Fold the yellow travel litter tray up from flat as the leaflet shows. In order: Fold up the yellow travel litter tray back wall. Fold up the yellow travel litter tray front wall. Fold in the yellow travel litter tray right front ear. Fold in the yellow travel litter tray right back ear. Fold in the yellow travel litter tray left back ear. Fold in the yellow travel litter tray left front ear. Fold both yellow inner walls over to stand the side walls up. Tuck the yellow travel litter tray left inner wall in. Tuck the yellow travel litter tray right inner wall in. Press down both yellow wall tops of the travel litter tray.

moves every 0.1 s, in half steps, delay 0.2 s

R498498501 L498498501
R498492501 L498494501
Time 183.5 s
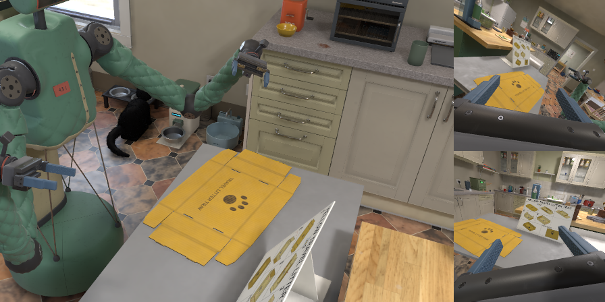C534 R415685485599507490493463407110e353800529 L532687642497507400405469501110e472778751

R498480501e502486504 L498482501e500486496
R499466503e501470506 L498466501e500468496
R497454504e502460504 L497452504e502458495
R496446502e503454494 L497444504e506454495
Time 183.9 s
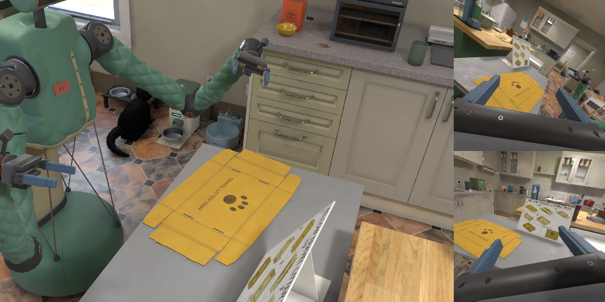C534 R415683485599507490493463407110e353798528 L532685642497507400405469501110e472777751

R498448501e503454494 L498446501e506454495
R498454501e503460501 L498454501e503458496
R498460501e501464506 L498462501e498464496
R498458501e501464506 L498460501e500462496
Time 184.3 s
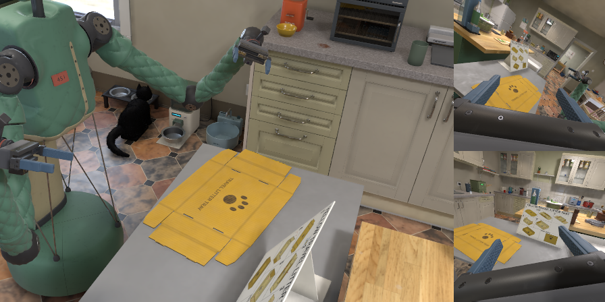C534 R415672486599507490493463407110e353788527 L531674642497507400405469501110e473767751

R498454501e502460504 L498454501e502458495
R496458502e503462505 L498456501e500460496
R496460502e501464506 L498460501e499464494
R499468503e498470514 L497468504e495468494
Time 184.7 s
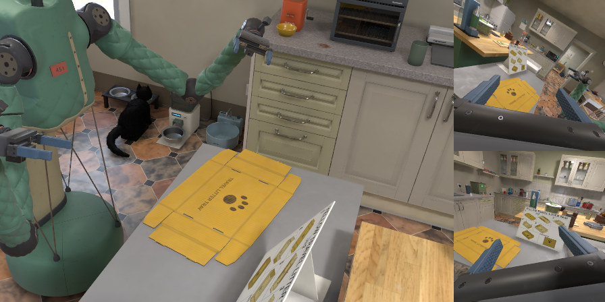C534 R415663485599507490493463407110e353779527 L532665642497507400405469501110e473758751

R499482503e498484514 L497482504e494482497
hold
hold
L500496500
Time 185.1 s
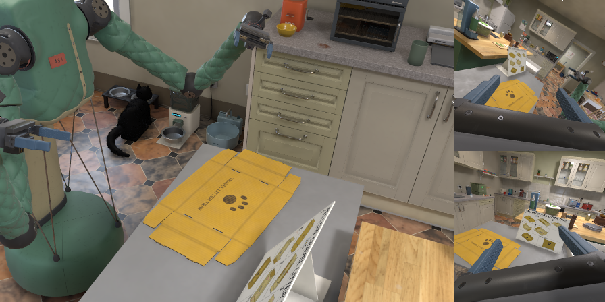C534 R414658486599507490493463407110e353773529 L531660642497507400405469501110e472751751

hold
R496496502500500500490 L496496502500500500490
R503494501496502497500 L497498499
R513492502490504494500 L499502494502502499500
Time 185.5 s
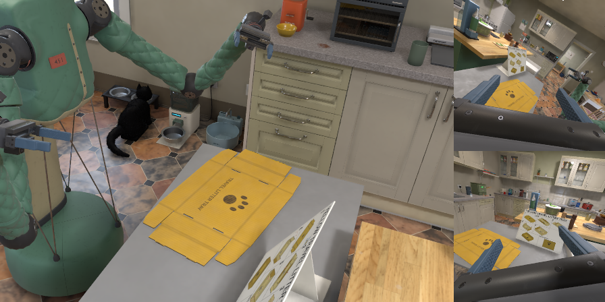C534 R415658486599507490493463407110e353773529 L532660642497507400405469501110e472751751

R522492504483508489500 L501504488504502498500
R529492503477512487500 L500506487505502497500
R533490503474514484500 L499506485505502497500
R535486506470514482500 L498506483505504497500
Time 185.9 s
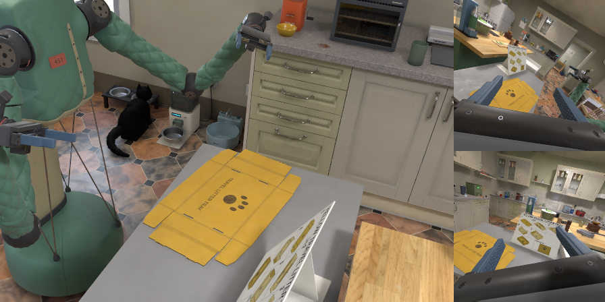C534 R418657486599500485487455412100e354775532 L532661640496509401405470501100e473751750

R534488509469516480500 L499510480507504496500
R532488510470516482500 L500512479507504496500
R531488511470516482500 L501512477507504496500
R529488512470518482500 L499514473507504496500
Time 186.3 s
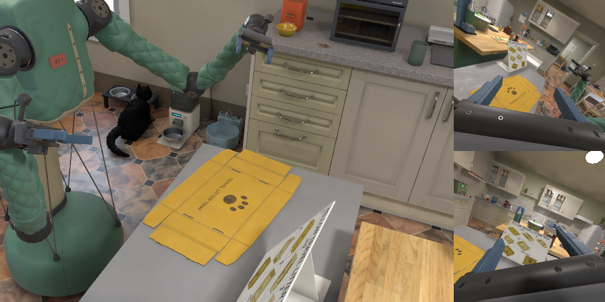C534 R427655487596483476471440426100e359780543 L532664636493514401404472503100e475749749

R528488515470518482500 L499514471509504495500
R525488518470516482500 L500516470511504494500
R525490521470516482500 L500516470511504494500
R523490522471516484500 L499516469509504495500
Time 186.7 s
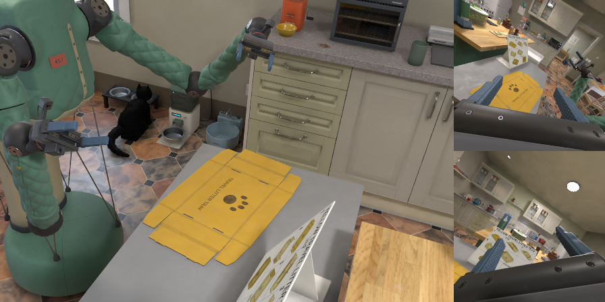C534 R433653489590467470456430443100e364784555 L532667630491519402403474504100e477747747

R521488523471518484500 L499516469509506495500
R517486525471518484500 L499516469509506495500e514492470
R518486529471516484500 L501516468511504494500
R516486530471516484500 L500516466511504494500
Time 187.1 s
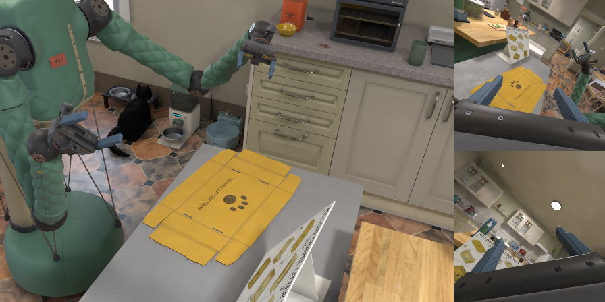C534 R438651494580449469441427467100e364788565 L533672623488527404403477506100e480744744

R517486532470518482500 L499516469511506494500
R516486535471518484500 L499516469509506495500
R514486536469518484500 L499518469509504495500
R513490534472518485500 L500516470511504494500
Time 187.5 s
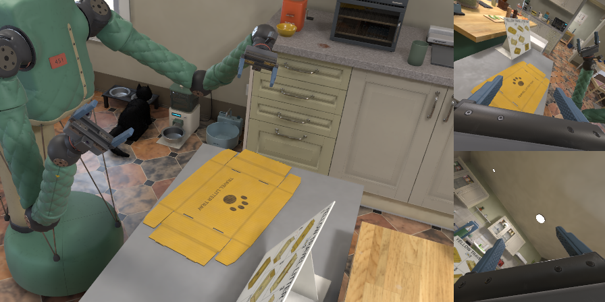C534 R444649502567431472428431495100e358790566 L534676616485535408402481509100e483742739

R513490534471518484500 L499516469511506494500
R512490536471516484500 L502516470511506494500
R512492536469514485500 L500518470511504494500
R512490539468514483500 L500516470509504495500
